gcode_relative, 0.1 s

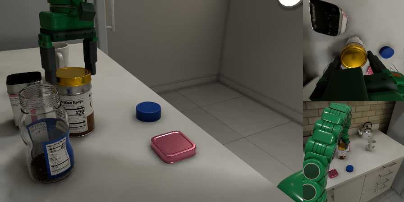R 466 494 141, -3 5 -100, 34 -94 -6, 84. Camera -86 601 343, 79 -43 -44, -47 -88 2

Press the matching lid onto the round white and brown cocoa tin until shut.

G91 G1 X0.0 Y-0.1 Z-1.7 A-0.7 B-0.5 C0.0 S74.5
